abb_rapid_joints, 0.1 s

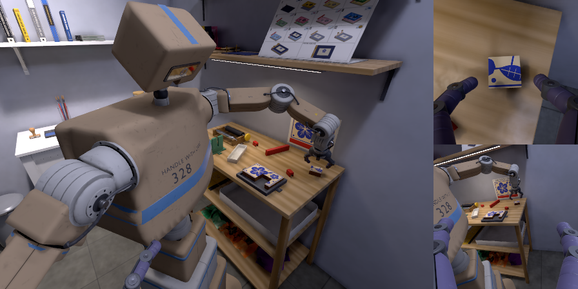R joints -10 57 53 115 -84 60 156, 263 -320 335, 20 98 -7, 95 -21 -24, 126, tips 0 -74 146, 0 74 147. L joints 98 29 -131 57 -71 -7 -71, 504 526 72, 11 55 -83, 98 -20 0, 71, tips 0 44 146, 0 -44 147. Torso joints 504. Base. Camera 357 -455 634, -33 82 -46, 93 36 -1
T_ROB_R: MoveAbsJ [-9.5,57.1,53.2,115.0,-84.1,59.6,156.0], vmax, fine, tool0;
T_ROB_R: g_MoveTo 126.1;
T_ROB_R: Set_thumb [0.0,-74.4,146.1];
T_ROB_R: Set_index [0.0,73.6,146.7];
T_ROB_L: MoveAbsJ [98.0,28.8,-131.4,57.0,-71.3,-7.0,-70.6], vmax, fine, tool0;
T_ROB_L: g_MoveTo 70.5;
T_ROB_L: Set_thumb [0.0,43.6,146.2];
T_ROB_L: Set_index [0.0,-43.5,146.6];
Set_torso [503.5];
Set_base [0.0,0.0,0.0];

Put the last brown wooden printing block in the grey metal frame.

T_ROB_R: MoveAbsJ [-9.5,57.1,53.1,115.0,-84.1,59.5,156.0], vmax, fine, tool0;
T_ROB_L: MoveAbsJ [93.8,29.0,-127.8,53.9,-70.6,-9.8,-72.5], vmax, fine, tool0;
T_ROB_L: g_MoveTo 55.7;
T_ROB_L: Set_thumb [0.0,39.1,145.7];
T_ROB_L: Set_index [0.0,-37.5,146.1];
